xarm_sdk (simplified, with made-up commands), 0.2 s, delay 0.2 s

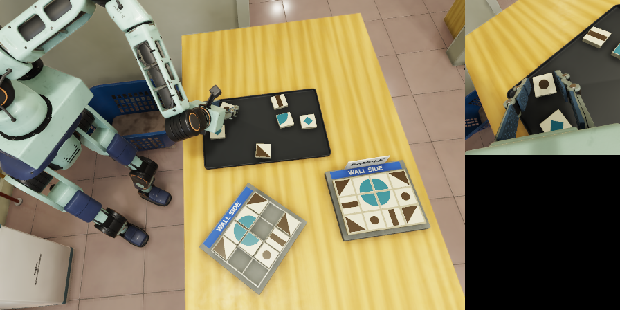R 455 327 34, -3 71 -70, 100 4 0, 55. Base. Camera 794 -154 880, -26 36 -90, 90 43 -9
arm.set_servo_cartesian([455.4, 326.8, 34.5, -179.6, -45.3, 92.1])
arm.set_gripper_position(341)
base.move(0.0, 0.0, 0.0)

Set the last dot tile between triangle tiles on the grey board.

arm.set_servo_cartesian([455.5, 326.8, 34.5, -179.7, -45.3, 92.1])
arm.set_gripper_position(224)
